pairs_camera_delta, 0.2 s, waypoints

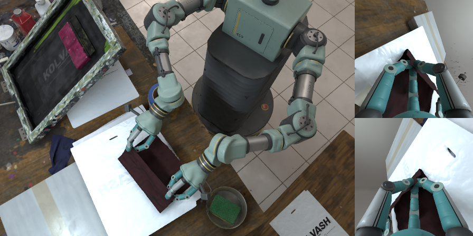R -163 103 957, -60 77 21, 35 2 94, 0, tips 0 -8 145, 5 5 145, -6 5 146. L -24 250 891, -69 67 27, -42 -7 -91, 0, tips 0 8 145, 5 -5 146, -5 -5 146. Camera 1029, 0 -40 -91

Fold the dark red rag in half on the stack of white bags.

R: position x=+20 y=-11 z=+19 rotation rx=+0.1 ry=+0.2 rz=+0.1 thumb thumb_x=+0 thumb_y=+11 thumb_z=-6 index index_x=-13 index_y=-10 index_z=-10 middle middle_x=+14 middle_y=-10 middle_z=-11 | L: position x=+19 y=-10 z=+19 rotation rx=-0.9 ry=-1.2 rz=+0.8 thumb thumb_x=+0 thumb_y=-10 thumb_z=-6 index index_x=-14 index_y=+10 index_z=-10 middle middle_x=+14 middle_y=+10 middle_z=-10
